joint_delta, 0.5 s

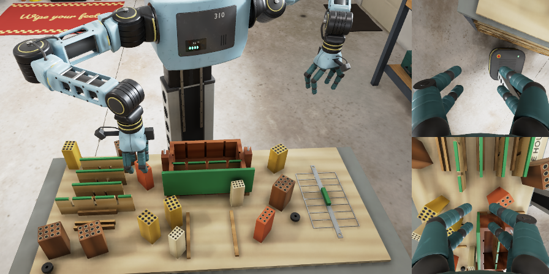R joints 80 77 -81 119 -92 90 60, 403 -310 1011, -1 1 -100, -95 31 1, 26, tips 19 -21 131, 19 21 131, -19 21 131, -19 -21 131. L joints 35 114 -39 141 -78 74 -56, 292 349 1038, 0 0 -100, 0 -100 0, 59, tips 19 38 131, 19 -38 131, -19 -38 131, -19 38 131. Torso joints 757. Base. Camera 1057 -367 1681, -69 27 -67, 36 93 0

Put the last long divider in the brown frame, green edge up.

R438605489349489413248501t500500500i500500500m500501500r500500500 L499498501499499502501501t500500500i500499500m500499500r500500500 B500500500
